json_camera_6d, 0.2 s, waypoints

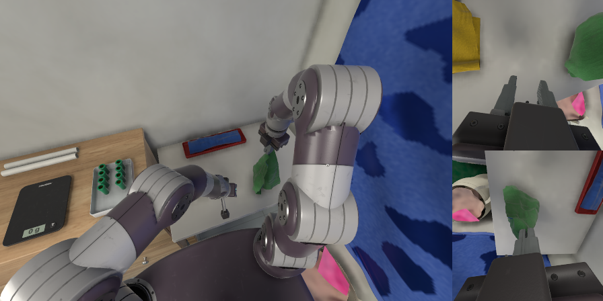R 161 -3 717, 2 52 86, -58 -69 43, 2. L 9 175 807, 19 27 94, 98 -1 -19, 39. Base. Head -20 52. Camera 826, 0 -61 -79
{"right": {"position": [0.161, -0.003, 0.717], "rotation": [-0.813, 0.506, -0.288, -0.582, -0.691, 0.429], "gripper": 0.002}, "left": {"position": [0.009, 0.175, 0.807], "rotation": [0.040, -0.963, 0.268, 0.982, -0.012, -0.189], "gripper": 0.039}, "base": [0.000, 0.000, 0.000], "head": [-0.350, 0.908]}

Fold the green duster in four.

{"right": {"position": [0.153, -0.015, 0.700], "rotation": [-0.819, 0.507, -0.268, -0.574, -0.716, 0.398], "gripper": 0.000}, "left": {"position": [0.005, 0.178, 0.806], "rotation": [0.153, -0.968, 0.197, 0.967, 0.106, -0.233], "gripper": 0.039}, "base": [0.000, 0.000, 0.000], "head": [-0.349, 0.908]}
